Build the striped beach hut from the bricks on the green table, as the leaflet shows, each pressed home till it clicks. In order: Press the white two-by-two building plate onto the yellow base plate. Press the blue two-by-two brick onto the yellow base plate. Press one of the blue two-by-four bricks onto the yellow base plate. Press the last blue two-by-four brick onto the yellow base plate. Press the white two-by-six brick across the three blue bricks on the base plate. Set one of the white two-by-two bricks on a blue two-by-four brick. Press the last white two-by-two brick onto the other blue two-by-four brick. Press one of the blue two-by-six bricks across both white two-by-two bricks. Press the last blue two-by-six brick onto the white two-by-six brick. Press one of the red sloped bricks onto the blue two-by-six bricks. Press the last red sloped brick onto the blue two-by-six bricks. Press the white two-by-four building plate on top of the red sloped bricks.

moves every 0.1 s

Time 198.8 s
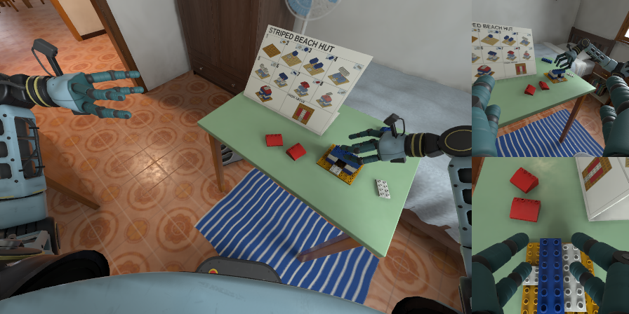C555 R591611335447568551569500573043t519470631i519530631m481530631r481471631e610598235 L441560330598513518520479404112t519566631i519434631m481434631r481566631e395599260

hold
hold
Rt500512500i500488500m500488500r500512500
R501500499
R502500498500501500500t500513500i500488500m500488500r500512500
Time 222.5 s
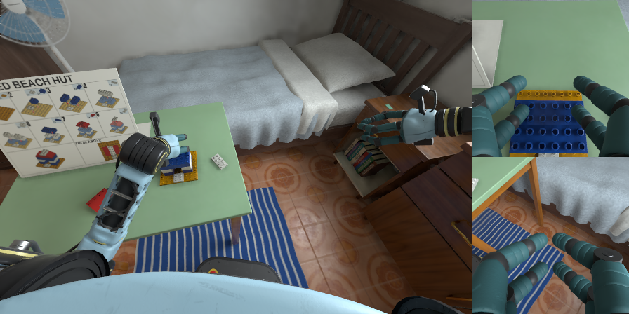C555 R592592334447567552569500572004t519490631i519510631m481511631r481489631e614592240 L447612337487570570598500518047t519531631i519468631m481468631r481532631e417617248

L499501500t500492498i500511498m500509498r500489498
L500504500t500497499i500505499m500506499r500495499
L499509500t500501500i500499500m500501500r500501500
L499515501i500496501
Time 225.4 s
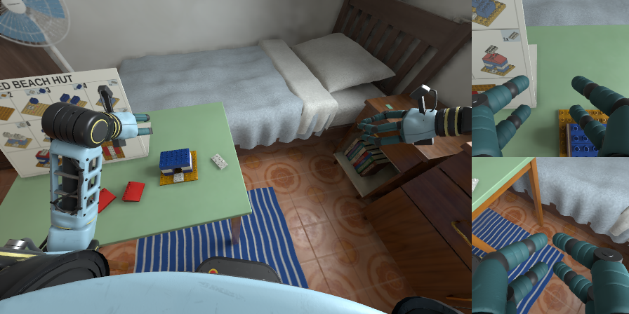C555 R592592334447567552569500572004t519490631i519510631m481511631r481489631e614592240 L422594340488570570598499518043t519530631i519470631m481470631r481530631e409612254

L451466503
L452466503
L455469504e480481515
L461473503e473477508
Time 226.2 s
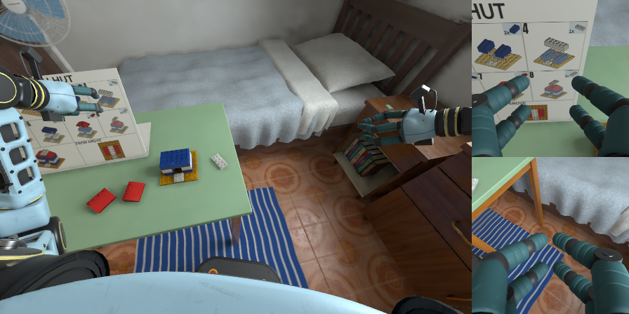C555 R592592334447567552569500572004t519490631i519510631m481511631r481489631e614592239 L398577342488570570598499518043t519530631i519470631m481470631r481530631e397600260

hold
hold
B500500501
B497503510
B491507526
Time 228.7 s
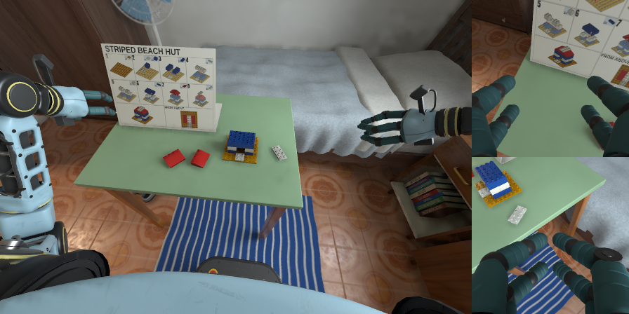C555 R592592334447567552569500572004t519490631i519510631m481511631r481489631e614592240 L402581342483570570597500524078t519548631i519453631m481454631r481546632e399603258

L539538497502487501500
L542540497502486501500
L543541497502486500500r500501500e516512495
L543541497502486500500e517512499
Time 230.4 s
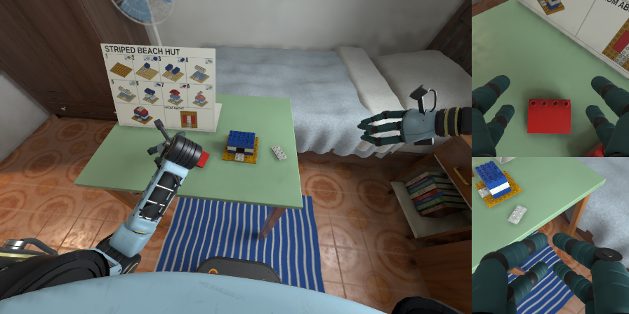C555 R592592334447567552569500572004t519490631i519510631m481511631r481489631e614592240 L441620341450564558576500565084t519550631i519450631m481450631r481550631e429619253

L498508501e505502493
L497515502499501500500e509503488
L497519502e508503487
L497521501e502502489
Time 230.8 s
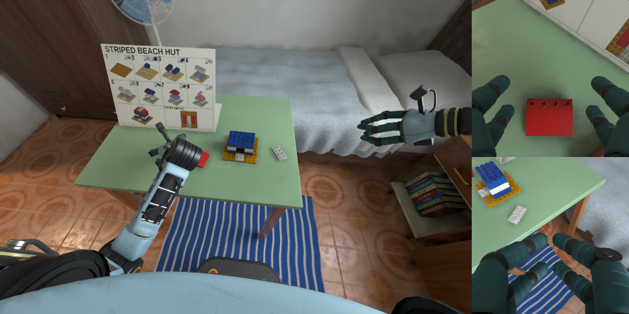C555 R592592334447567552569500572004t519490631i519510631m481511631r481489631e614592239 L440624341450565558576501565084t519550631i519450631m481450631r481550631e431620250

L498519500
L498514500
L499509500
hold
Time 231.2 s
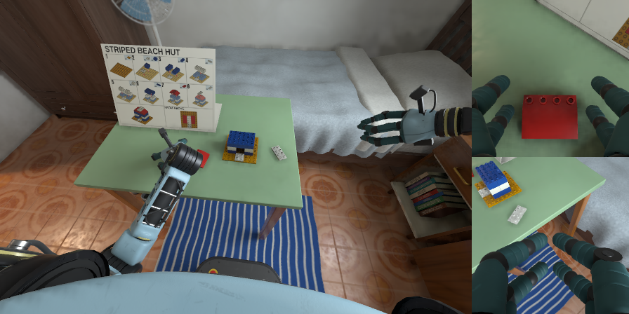C555 R592592334447567552569500572004t519490631i519510631m481511631r481489631e614592239 L440630342450565558576501565084t519550631i519450631m481450631r481550631e431620248

hold
hold
Lt500493500i500506500m500506500r500495500
Lt500487500i500512500m500512500r500489500
Li500512500r500489500
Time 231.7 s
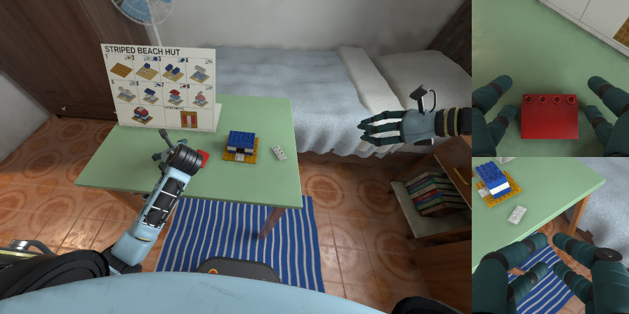C555 R592592334447567552569500572004t519490631i519510631m481511631r481489631e614592239 L440630342450565558576501565078t519547631i519452631m481453631r481548631e431620247

Lt500497500i500505500m500505500r500495500
Lt500489499i500517498m500517498r500483498
Lt500496500i500505500m500505500r500496500
Lt500490499i500514498m500515498r500485498
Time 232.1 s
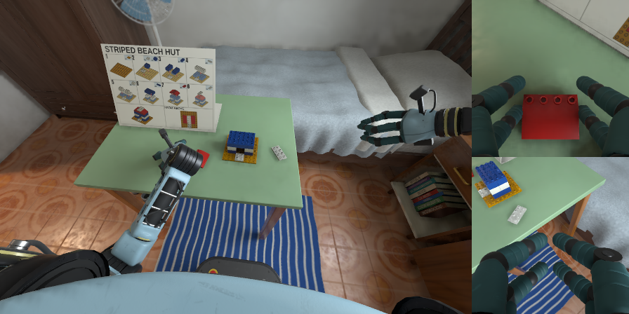C555 R592592334447567552569500572004t519490631i519510631m481511631r481489631e614592239 L440630342450565558576501565052t519535631i519466631m481463631r481538631e431620247

Lt500504501i500495501m500501500r500499500
Lr500498500
Li500492501
Lt500502500i500496500
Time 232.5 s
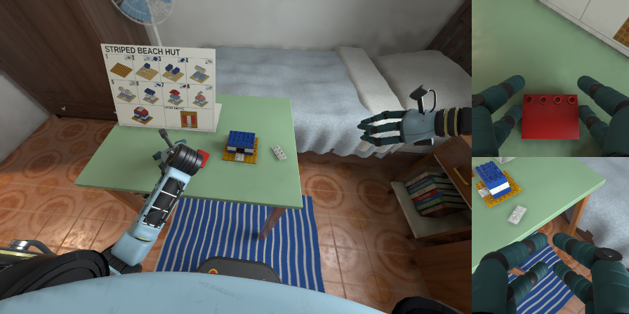C555 R592592334447567552569500572004t519490631i519510631m481511631r481489631e614592239 L440630342450565558576501565056t519536631i519465631m481462631r481539631e431620247

Lr500497500
L499499499
L499496499m500503500r500496500
L499492499500501500500
L502485500500504500500
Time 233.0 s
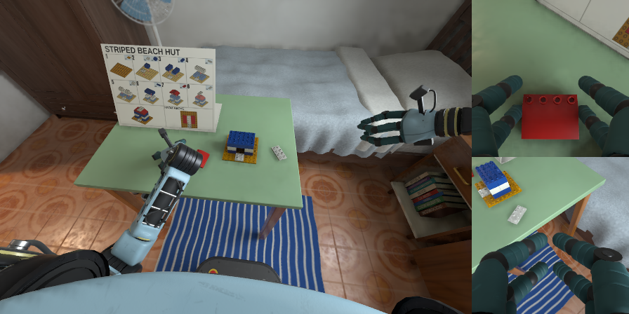C555 R592592334447567552569500572004t519490631i519510631m481511631r481489631e614592239 L440629342451565558577501564058t519537631i519463631m481461631r481538631e431620248

L505480501500507500500r500496500
L509475502500512500500m500504500
L513474502500516500500r500495500
L516474503501520500500e488497506
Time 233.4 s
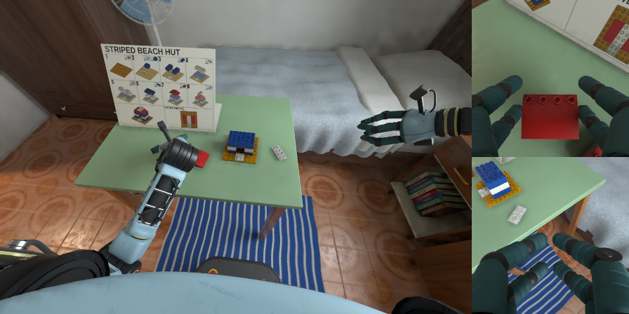C555 R592592334447567552569500572004t519490631i519510631m481511631r481489631e614592239 L443622342458565564584501554058t519537631i519463631m481461631r481538631e430620249

L518476503501523499500m500505500r500495499
L519478504500524500500
L520479504500524500500r500495499
L520481504500524500500
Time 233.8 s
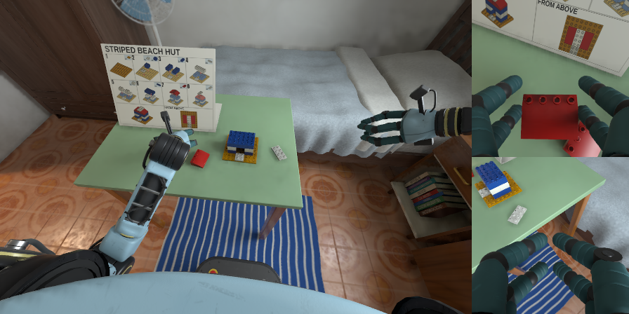C555 R592592334447567552569500572004t519490631i519510631m481511631r481489631e614592240 L450614344477564573595501530058t519537631i519463631m481461631r481538631e426619251

L520482504500524499500m500506500
L519484504500524499500m500506499e486494508
L519484504501524500500m500507499e485494510
L519486503501524500500r500494500
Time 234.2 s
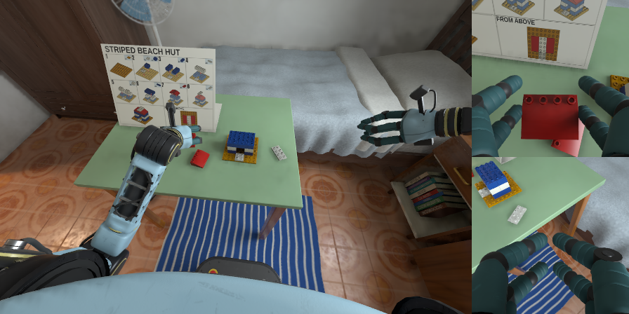C555 R592592334447567552569500572004t519490631i519510631m481511631r481489631e614592239 L458608346498564576600501502058t519537631i519463631m481462631r481538631e422617254

L519487503500524500500
L519488503500525499500
L519490504500525499500
L519491504500524499500m500507500r500493500
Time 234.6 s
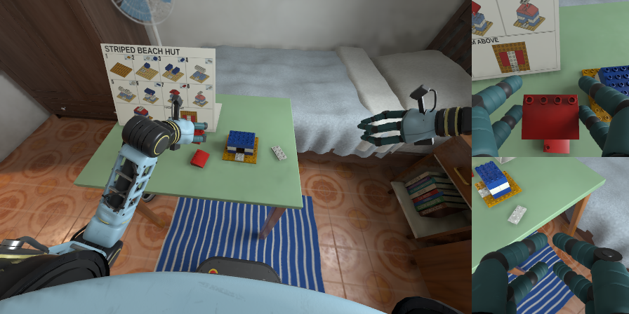C555 R592592334447567552569500572004t519490631i519510631m481511631r481489631e614592240 L466604347520564574596501473058t519537631i519463631m481462631r481538631e418615258

L519492504500524500500
L519492504500524499500
L519494504500524499500r500492500
L519496503500524499500
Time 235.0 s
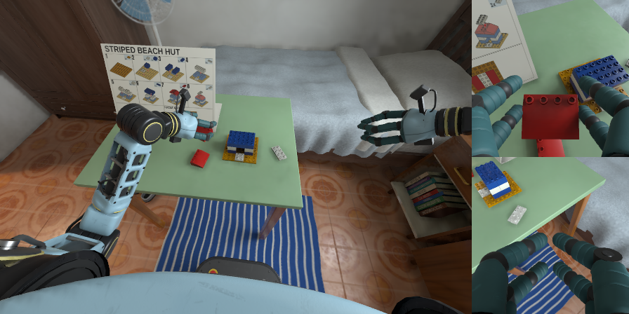C555 R592592334447567552569500572004t519490631i519510631m481511631r481489631e614592239 L472601348538564566586501450058t519537631i519463631m481462631r481538631e416612263

L519497503500524500500
L519498503500524500500r500492499
L519499504500524500500m500508499
L519500504500524499500
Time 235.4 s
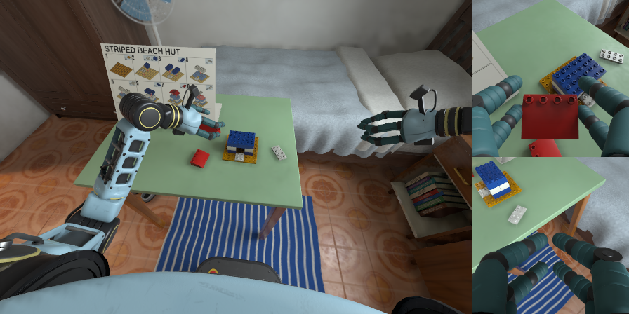C555 R592592334447567552569500572004t519490631i519510631m481511631r481489631e614592239 L480600350557565551566501425058t519537631i519463631m481462631r481538631e416609269

L519501504500524499500r500492499
L519502503500524499500
L520503503500524500500
L520505503500524500500r500491499
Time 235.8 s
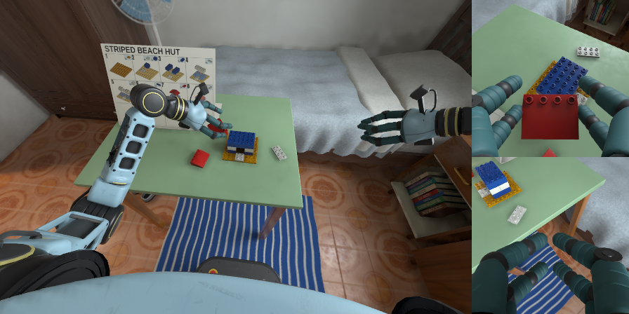C555 R592592334447567552569500572004t519490631i519510631m481511631r481489631e614592239 L488601351569564532542501409058t519537631i519463631m481462631r481538631e418606276

L519506504500524500500m500509499
L519507503500524500500
L519508503500524500500
L519510503501523500500
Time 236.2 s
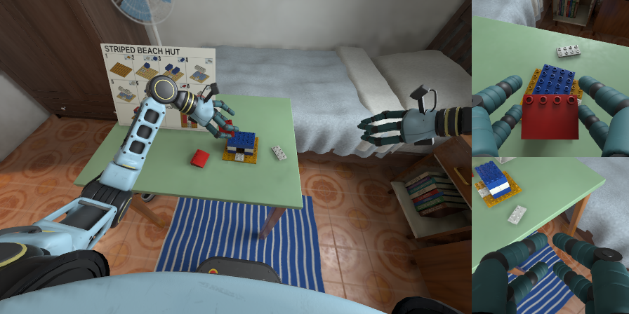C555 R592592334447567552569500572004t519490631i519510631m481511631r481489631e614592239 L494603352575565514517501402058t519537631i519463631m481462631r481538631e423602284

L518512503501522499500
L515514502500518500500
L511514502500515500500m500510499r500491499
L507512501500509500500
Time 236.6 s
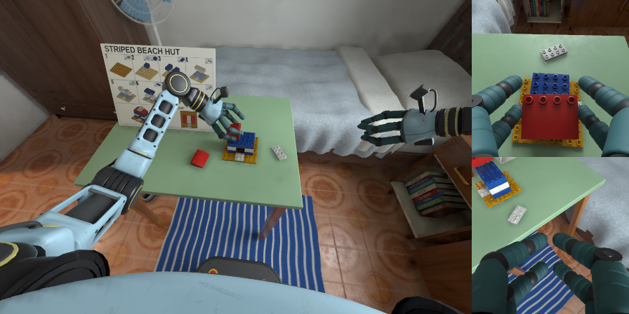C555 R592592334447567552569500572004t519490631i519510631m481511631r481489631e614592239 L500608352576564494492501400058t519537631i519463631m481462631r481538631e430598290

L503509500501505500500
hold
hold
Lr500490499
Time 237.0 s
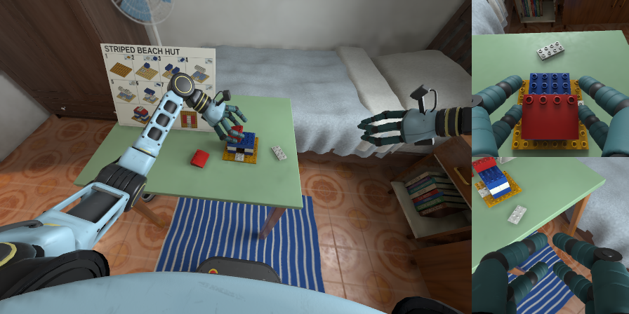C555 R592592334447567552569500572004t519490631i519510631m481511631r481489631e614592239 L502611353576564490485501401058t519537631i519463631m481462631r481538631e431597291

hold
Lm500511499
hold
L499501499
L499502500
L499502500
L499502500500499500500
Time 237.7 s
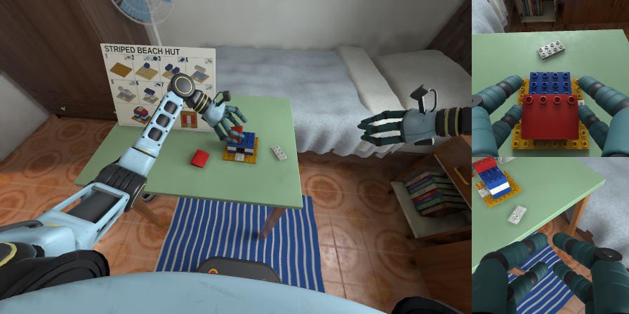C555 R592592334447567552569500572004t519490631i519510631m481511631r481489631e614592239 L502612353576565490486501401058t519537631i519463631m481462631r481538631e431597291

L499502499
L499502499
L499503499m500512499r500489499
L499503499
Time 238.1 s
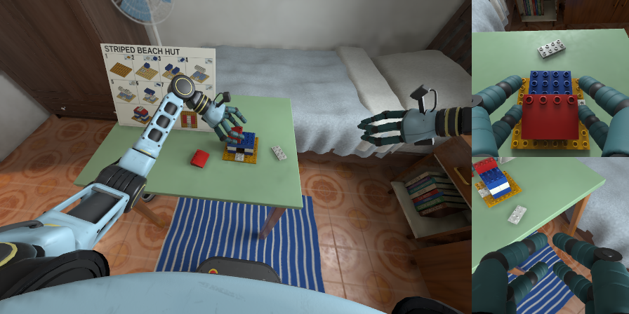C555 R592592334447567552569500572004t519490631i519510631m481511631r481489631e614592239 L501612353576565491486501401058t519537631i519463631m481462631r481538631e431598290

L499503499
L499502499
L499502499
hold
hold
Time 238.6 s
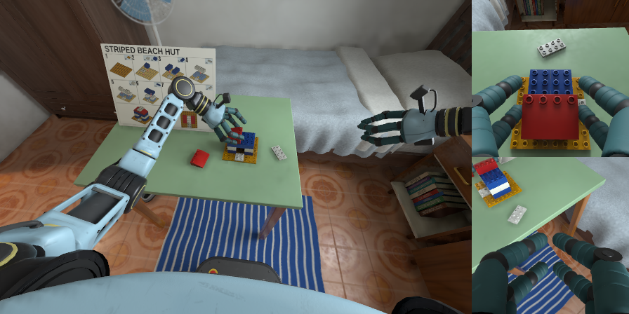C555 R592592334447567552569500572004t519490631i519510631m481511631r481489631e614592239 L501613353576565491486501401058t519537631i519463631m481462631r481538631e431598290

Lt500509500i500491500m500503500r500498500
Lm500501500r500500501
Li500493500m500500501r500501501
Lm500499501r500502501
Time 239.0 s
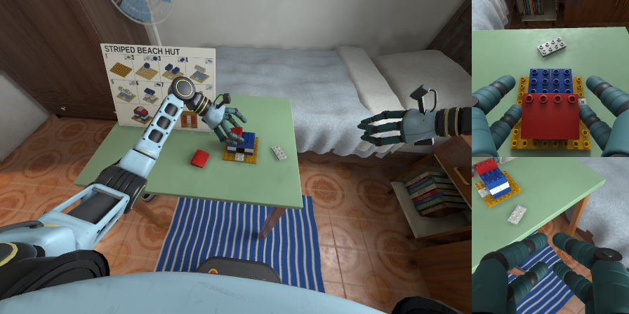C555 R592592334447567551569500572004t519490631i519510631m481511631r481489631e614592239 L501614353576565490486501401074t519545631i519455631m481461631r481539632e431598290

Lm500498501r500503500
Lm500497500r500504499
Lm500495499r500505499
Lm500495499
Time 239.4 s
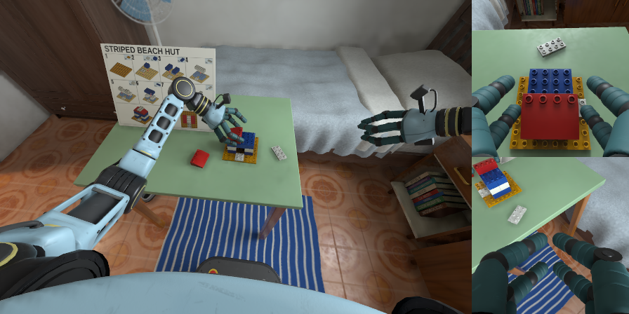C555 R592592334447567552569500572004t519490631i519510631m481511631r481489631e614592239 L501614353576565490486501401074t519546631i519455631m481457632r481544631e431598290

hold
hold
L499492499
L499485499
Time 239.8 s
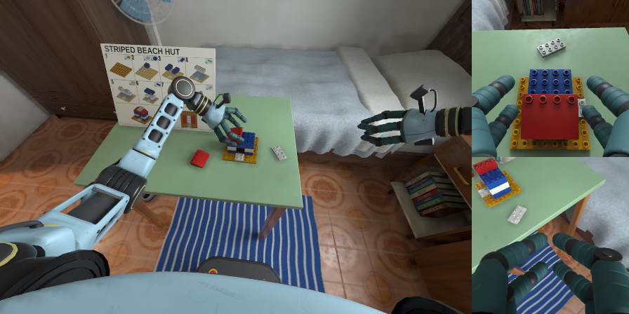C555 R592592334447567552569500572004t519490631i519510631m481511631r481489631e614592239 L501613353576565490486501401074t519546631i519455631m481455631r481545631e431598290

L499479500
L500479500
L500485499
hold
